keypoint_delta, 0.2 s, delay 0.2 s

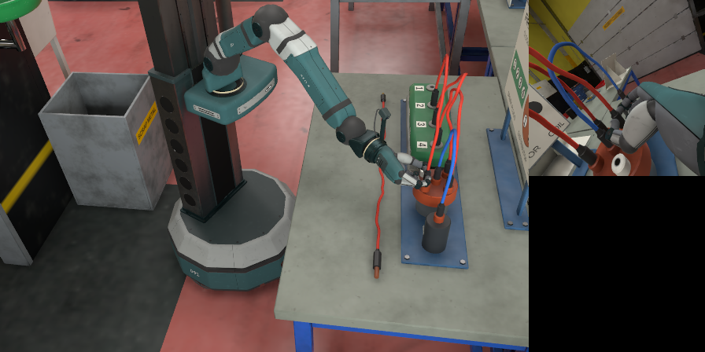R 325 894 955, 95 24 -22, -23 -2 -97, 2, tips 18 34 106, 19 58 107, 7 45 63. Base. Camera 1029, -5 67 74, 100 8 0

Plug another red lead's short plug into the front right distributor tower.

R501521502499500495501500503t503519488i504481487m500500500 B500500500
